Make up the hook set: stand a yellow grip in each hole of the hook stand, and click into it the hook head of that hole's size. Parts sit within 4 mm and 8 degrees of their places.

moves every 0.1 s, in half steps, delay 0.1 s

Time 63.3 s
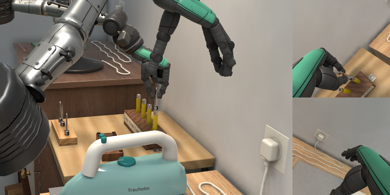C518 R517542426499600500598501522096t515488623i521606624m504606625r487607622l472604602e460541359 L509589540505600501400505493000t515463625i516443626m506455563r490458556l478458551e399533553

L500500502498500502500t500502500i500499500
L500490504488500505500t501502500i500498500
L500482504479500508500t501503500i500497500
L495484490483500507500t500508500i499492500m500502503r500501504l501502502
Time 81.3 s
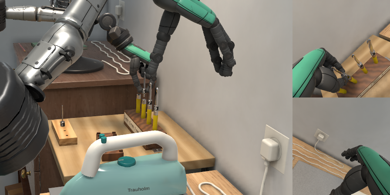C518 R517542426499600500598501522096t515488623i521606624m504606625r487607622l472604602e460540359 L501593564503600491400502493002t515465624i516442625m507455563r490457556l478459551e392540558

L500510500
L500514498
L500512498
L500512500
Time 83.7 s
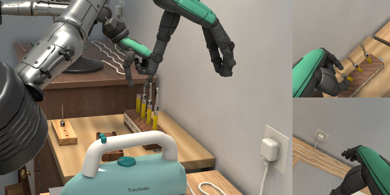C518 R517542426499600500598501522096t515488623i521606624m504606625r487607622l472604602e460540359 L497587560500600491400500493017t515475624i515431626m507456571r490459564l478460557e388538558

L502522502500500504500m500500502r500500502
L504522502498502504500r500501501
L502530504498502506500m499500502l500501501
L498538506497500508500m499500503
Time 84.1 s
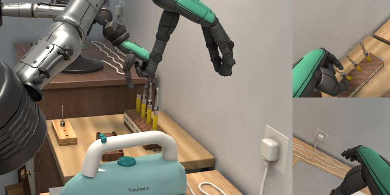C518 R517542426499600500598501522096t515488623i521606624m504606625r487607622l472604602e460540359 L497589560500599490400499494017t515475624i515431626m507457571r490460566l479460559e390539558

L498538504
hold
Lm500499505
hold
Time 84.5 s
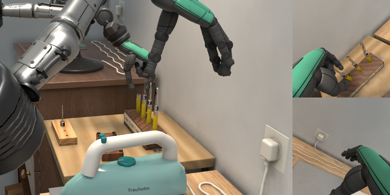C518 R517542426499600500598501522096t515488623i521606624m504606625r487607622l472604602e460540358 L498590560500600490400499494016t515475624i515431626m506457570r490460566l478461559e390539558

L494532503t500498500i500504500
L492510501500500504500t501495500i501506499m500499504
L492486497500500500500t502482495i503519494m500499502r500499498l500499498
L496456496t503470489i505530488m500500498r500500497l501500497
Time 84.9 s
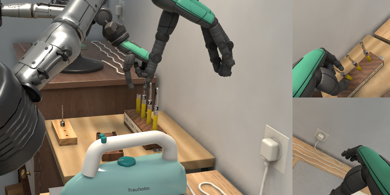C518 R517542426499600500598501522096t515488623i521606624m504606625r487607622l472604602e460540358 L497589560499600491400499494011t515472624i516435625m506457573r490460566l478461559e389539558

Re500496500 L492434497t503473489i504525489r500500497l501499497e492476497
L466448495500502500500t499512504i498486505m500500502r500500502l500500502
L436476493t499513504m500500502r500500502l500500502
L416508495500502500500t499513503i498486504m500500502
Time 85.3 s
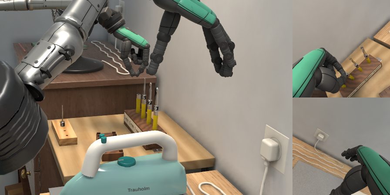C518 R518542426499600500598501522096t515488623i521606624m504606625r487607622l472604602e460540358 L490579559500600491400499494002t516466623i516440624m506457573r490460565l479461558e381537560

L406530496498504500500m500500502r500500501l500500501
L402540494
L404538492500504502500m500500501
L404538492500504502500
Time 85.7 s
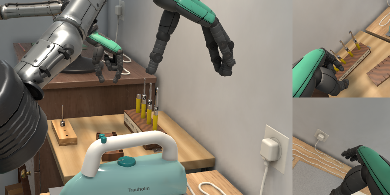C518 R517542426499600500598501522096t515488623i521606624m504606625r487607622l472604602e460540358 L473585559500600490400500496012t515472624i515435625m506457574r490460566l479461559e366544563

L404540494500504502500
L406538494500504502500e413560479
L412534495500504502500t500499500e422560473
L428530494
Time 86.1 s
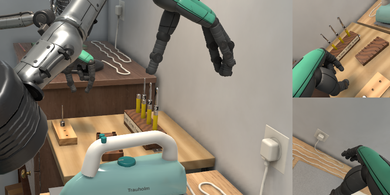C518 R517542426499600500598501522096t515488623i521606624m504606625r487607622l472604602e460540358 L453593557500600491400500499012t515472624i515435625m506457574r490460566l478461559e347556560

L446522495498502500500
L464516497
L480508498500502502500
hold
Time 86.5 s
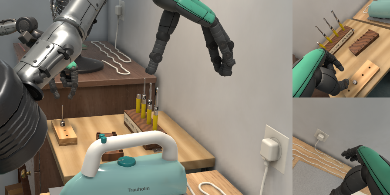C518 R517542426499600500598501522096t515488623i521606624m504606625r487607622l472604602e460540358 L442597556500600490400500500011t515472624i515435625m506457574r490460566l478461559e336564555

hold
hold
hold
L500532500
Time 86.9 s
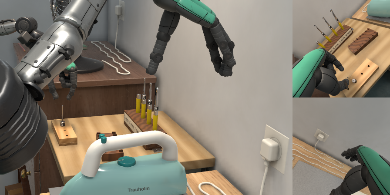C518 R517542426499600500598501522096t515488623i521606624m504606625r487607622l472604602e460540358 L442598556499600490400499500011t515472624i515435625m506457574r490460566l478461559e336564555

L500564500e490506495
L500580502e489512493
L500574502
L500554500
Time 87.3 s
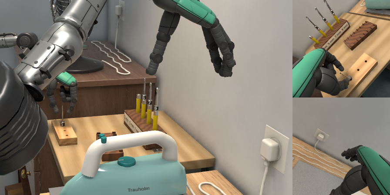C518 R517542426499600500598501522096t515488623i521606624m504606625r487607622l472604602e460540358 L442610557499600490400499501011t515472624i515435625m506457574r490460566l478461559e335565554

L498538498
L500518500
hold
L500498500
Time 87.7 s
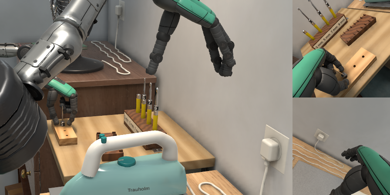C518 R517542426499600500598501522096t515488623i521606624m504606625r487607622l472604602e460540358 L442617556499600490400499501011t515472624i515435625m506457574r490460566l478461559e335565554

hold
Lt500499500i500502500
Lt500497500i500504500
hold
Lt500497500i500504500
Lt500497500i501504500
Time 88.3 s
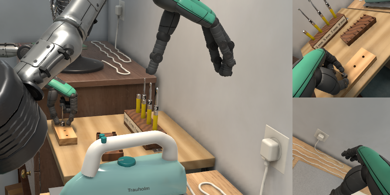C518 R517542426499600500598501522096t515488623i521606624m504606625r487607622l472604602e460540358 L442617556499600490400499501007t515469624i515438625m506457574r490460566l478461559e335565554

Li501504500
Lt499497500i500504500
Li500505500
Lt500498500i500503499
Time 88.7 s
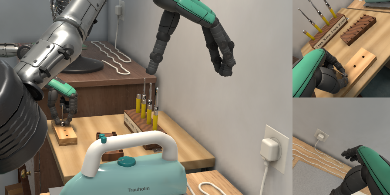C518 R517542426499600500598501522096t515488623i521606624m504606625r487607622l472604602e460540358 L442617556499600490400499501003t515467624i516441626m506457574r490460566l478461559e335565554

Lt501494498i501507497m500500497r500500497l500500498
L500496500t502492498i502507497l501500497
L500470500t501490497i501509497m500500497
L502438500i501508498m500500497r500500497l501499497
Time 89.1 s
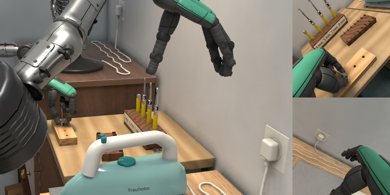C518 R517542426499600500598501522096t515488623i521606624m504606625r487607622l472604602e460540358 L442617556499600490400499500002t515467624i516443625m506456572r490460564l479461558e335565554

L512416505t501491498m500500497e511498507
L527410510m500500497r500500497l500500498
L556428521500498498500m500500497r500500497l500500498
L582456529500496498500
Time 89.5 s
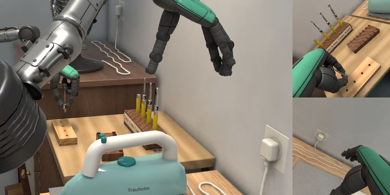C518 R517542426499600500598501522096t515488623i521606624m504606625r487607622l472604602e459540358 L445601558499600491400499500001t515466624i516443626m506456569r491460561l479460555e338563556

L597472534500496498500i502509497m500500497r500499497l500499498
L599478534500496498500
L599478536500496498500m500500497l500499498
L597478536502494498500i501509497r499499499
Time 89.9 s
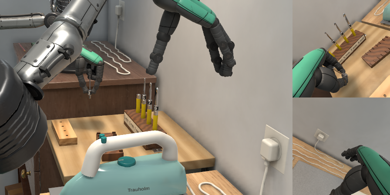C518 R518542426499600500598501522096t515488623i521606624m504606625r487607622l472604602e459540358 L466593565501599490400500498001t515466624i517443626m506456565r491459557l479459552e361548563

L597480536502494496500
L597484536m500499499r499499499l500499499
L588496533500496496500
L572506526e578486482
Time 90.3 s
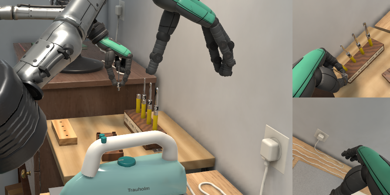C518 R517542426499600500598501522096t515488623i521606624m504606625r487607622l472604602e459540358 L487589573502600490400502495002t515466624i516443626m507456563r490458556l478458551e381540561

L548514520502498498500e555492485
L529514512
L511510507
L504504502
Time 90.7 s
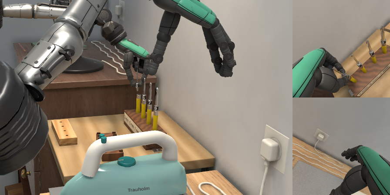C518 R518542426499600500598501522096t515488623i521606624m504606625r487607622l472604602e460540358 L496592576503600491400502494002t515466624i516443626m507455563r490458556l478458551e390539558

hold
hold
L500504500500500502500
L500510500500500504500
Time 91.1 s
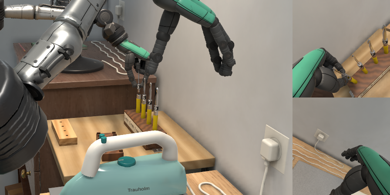C518 R517542426499600500598501522096t515488623i521606624m504606625r487607622l472604602e460540358 L497592576503600491400502493002t515466624i516443626m507455563r490458556l478458551e391540558

L500514500
L500512500t503492497r500499500
L500512500
L498512500
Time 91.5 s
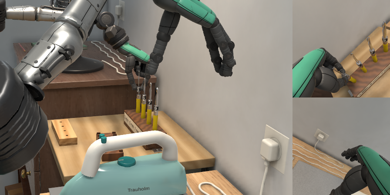C518 R517542426499600500598501522096t515488623i521606624m504606625r487607622l472604602e460540358 L497595576501600491400501493002t515466624i516443626m507455563r490458556l478458551e391540558

L498508500
hold
hold
L500500500t500494499i501506498
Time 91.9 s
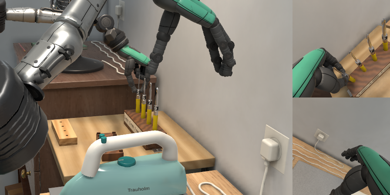C518 R517542426499600500598501522096t515488623i521606624m504606625r487607622l472604602e460540358 L497597576501600491400501494002t516466624i516443626m507455563r490457556l478458551e391541558

L500502500t500498499i500502499
Lt500501500i500499500
L500498500t500501500i500499500
L500478502t500502500i500498500
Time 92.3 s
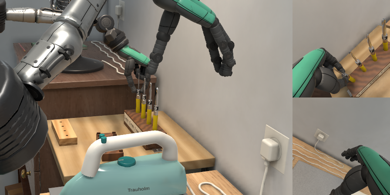C518 R517542426499600500598501522096t515488623i521606624m504606625r487607622l472604602e460540358 L497597576501600491400501493004t516467624i516442626m507455563r490457556l478458551e391541558

L500456502t500502500i499498500
L498448502500500502500t500506500i499493500m500500502r500501501l500501501
L496458498t500507500i499490500m500499504r500501504
L496474482t499505500m500500505l501502505
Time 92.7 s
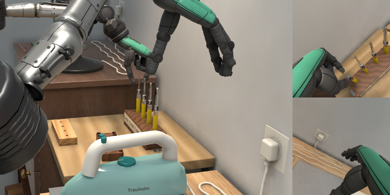C518 R517542426499600500598501522096t515488623i521606624m504606625r487607622l472604602e460540358 L497589577501600491400500493010t516471624i515437626m507455564r490458557l478458551e391539558

Re500500500 L491492467m500501507r500501507l501501503e480488504
L480500474i500499500l501502506
L475504490m500500502r500501505l500501504
L482512498m500500502r500500502l500501504
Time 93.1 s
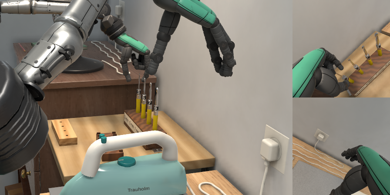C518 R517542426499600500598501522096t515488623i521606624m504606625r487607622l472604602e460540358 L493587572501600491400500493017t515475624i515431626m507456571r490459564l479461557e386537559

L494518501500500502500r500500502
L502522504500500504500m500501503
L504522504500498504500
L500528504499498506500m499500502
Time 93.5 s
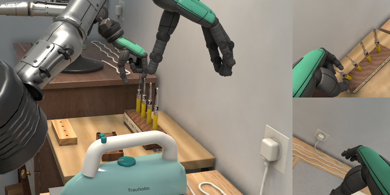C518 R517542426499600500598501522096t515488623i521606624m504606625r487607622l472604602e460540358 L493589572500600491400499493016t515475624i515431626m507457572r490459566l478461559e387538559

L498536506497500508500m499500503
L498536506
Lm500499504
Lm500499505
hold
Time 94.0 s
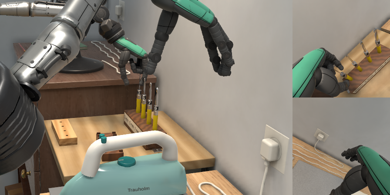C518 R517542425499600500598501522096t515488623i521606624m504606625r487607622l472604602e460540358 L493590572500600491400499493016t515475624i515431626m506457571r490459566l478461559e388538559

L496532504t500503501i500497500m500499506
L494510499498500504500t500509501i500492500
L492484495500500500500t500514500i500487500m500499507
L494454498t500517500i500483500
L492428495498500500500t500518500i500482500m500499500e494478498
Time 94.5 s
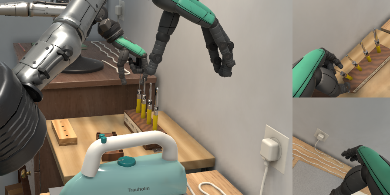C518 R518542426499600500598501522096t515488623i521606624m504606625r487607622l472604602e460540359 L492588572500600492400500493032t515485625i515421626m506456577r490459566l478461559e385538559

L463428485498494500500t500518500i500482500m500500497e465482505
L430444474500486500500t500518498i500483498e425498514
L406466468500482500500i500489498m500501498
L401478466500480500500
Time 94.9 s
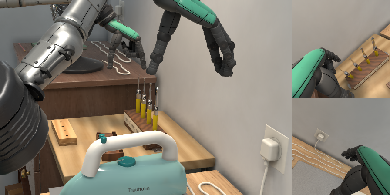C518 R518542426499600500598501522096t515488623i521606624m504606625r487607622l472604602e460540358 L485575569501600491401500488062t515505625i515400625m506456576r490459566l478461559e377536561

L410486468500482502500m500500499
L426488474500486502500t500501500
L449492482500490502500t500501500
L469496489498494502500
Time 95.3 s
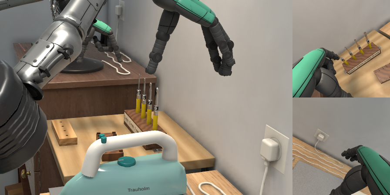C518 R517542426499600500598501522096t515488623i521606624m504606625r487607622l472604602e460540358 L467571563503600492403501475071t515512623i515395624m506456574r490459566l478461559e360546563

L486498495
hold
hold
hold
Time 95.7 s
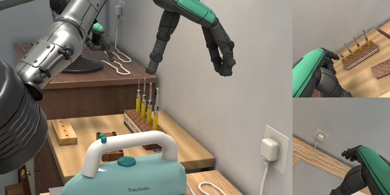C518 R517542426499600500598501522096t515488623i521606624m504606625r487607622l472604602e460540358 L463571562503600491404500472072t515512623i515395624m506456574r490459566l478461559e357549562

hold
hold
hold
hold
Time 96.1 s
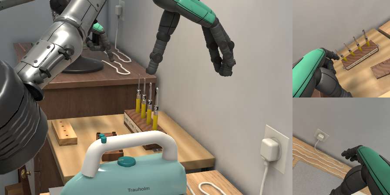C518 R517542426499600500598501522096t515488623i521606624m504606625r487607622l472604602e460540358 L463571562502600491404500472072t515512623i515395624m506456574r490459566l478461559e357549562

hold
hold
hold
hold
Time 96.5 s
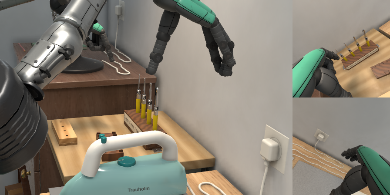C518 R517542426499600500598501522096t515488623i521606624m504606625r487607622l472604602e460540358 L463571562502600491404500472072t515512623i515395624m506456574r490459566l478461559e357549562

done
